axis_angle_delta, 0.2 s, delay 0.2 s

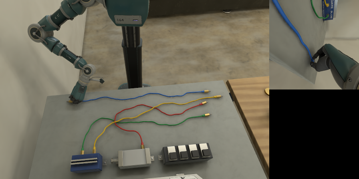R 391 -310 14, 11 -67 -73, 99 16 0, 0, tips 15 37 124, 16 58 126, 6 44 65, -10 41 58, -21 40 53. Base. Camera 843 141 910, -53 -8 -85, -10 99 -4

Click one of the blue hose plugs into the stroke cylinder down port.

position: 1.1 2.1 3.8; rotation: 0.00 0.02 1.00 7.7; thumb: 0.2 0.9 -0.3; index: 0.2 -1.2 -0.4; middle: 0.0 0.1 -0.2; ring: -0.1 0.1 -0.1; little: 0.0 0.1 -0.1
base: 0.0 0.0 0.0
